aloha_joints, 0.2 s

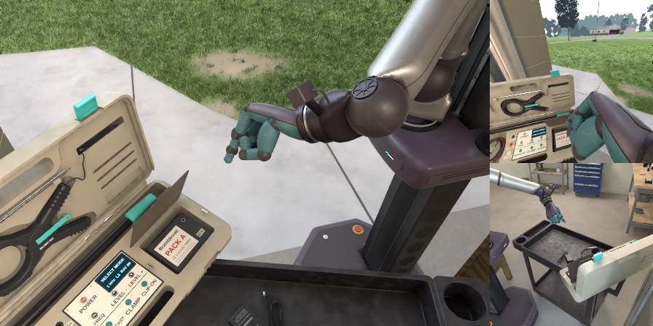R joints -50 19 -11 96 121 -66 -24, 557 194 1238, 65 8 -75, 23 -97 10, 0, tips 21 44 81, 18 48 125, 6 43 75, -10 40 66, -22 39 60. Torso joints 774. Camera 639 614 1667, -17 -67 -72, -97 24 0
[-0.876, 0.331, -0.198, 1.677, 2.110, -1.149, -0.427, 0.00, 0.021, 0.044, 0.081, 0.018, 0.048, 0.125, 0.006, 0.043, 0.075, -0.010, 0.040, 0.066, -0.022, 0.039, 0.060, 0.774]

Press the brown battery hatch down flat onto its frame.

[-0.756, 0.441, -0.253, 1.634, 2.074, -0.914, -0.610, 0.00, 0.021, 0.044, 0.080, 0.017, 0.048, 0.124, 0.006, 0.043, 0.075, -0.010, 0.040, 0.066, -0.022, 0.039, 0.060, 0.775]
